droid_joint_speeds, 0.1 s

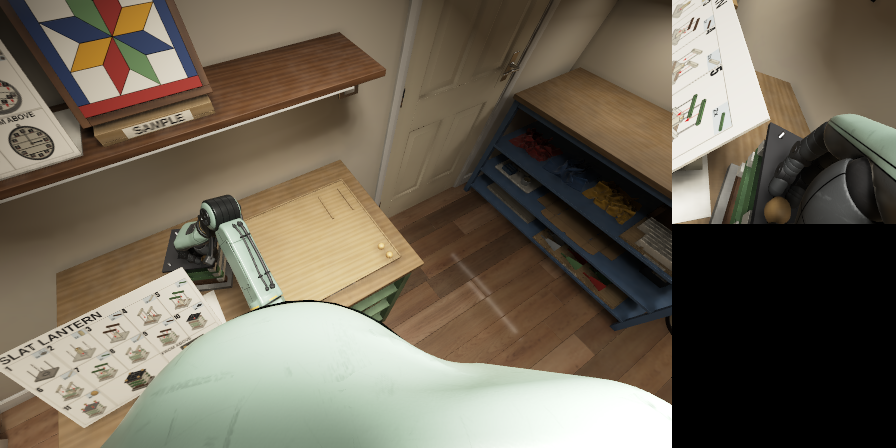R joints -13 16 101 27 -90 -43, 577 220 189, 1 0 -100, 46 89 0, 25, tips 19 35 148, 31 78 150, 8 79 150, -13 49 72. Torso joints 818. Base. Camera 97 -23 936, 52 -18 -83, -33 -95 0

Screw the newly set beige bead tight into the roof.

[0.11, 0.46, -0.73, 0.57, -0.66, -1.48, 0.78, 0.000, 0.000, 0.000, 0.000, 0.000, 0.000, 0.000, 0.000, 0.000, 0.000, 0.006, 0.023, 0.000, 0.000, 0.000, 0.00]
